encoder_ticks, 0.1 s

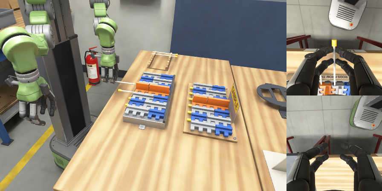R joints 46 -25 76 61 121 146 -30, 343 -475 972, 0 0 -100, -25 97 0, 31, tips 19 -24 147, 18 24 147, -18 23 147, -18 -24 146. L joints -47 -14 47 77 122 145 95, 339 -82 911, 0 1 -100, -26 97 1, 2, tips 19 9 146, 18 -9 146, -18 -8 147, -18 10 147. Torso joints 786. Base. Camera 877 -775 1434, -37 73 -58, 88 47 3
2576,1764,2916,2738,3427,3710,1711,31,19,-24,147,18,24,147,-18,23,147,-18,-24,146,1509,1893,2582,2929,3440,3694,3125,2,19,9,146,18,-9,146,-18,-8,147,-18,10,147,786,0,0,2048

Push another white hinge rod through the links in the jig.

2576,1764,2916,2738,3427,3710,1711,31,19,-24,147,18,23,146,-18,23,147,-18,-23,147,1512,1901,2546,2942,3472,3657,3153,0,19,4,145,18,-3,144,-18,0,143,-18,3,144,786,0,0,2048
